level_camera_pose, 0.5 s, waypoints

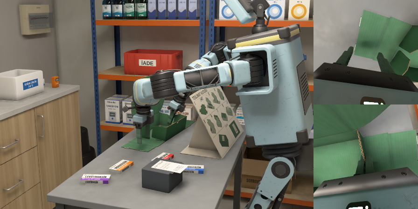R 67 604 2087, -35 92 17, 43 0 90, 2. L -65 587 1750, -1 100 8, 43 -7 90, 72. Base. Camera 641, 0 24 97, 100 1 0
R517651772465592517543500590002 L484647687499600508543493590072 B500500500

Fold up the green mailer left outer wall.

R517653771465593515541501591000 L480658688499600509543493590072
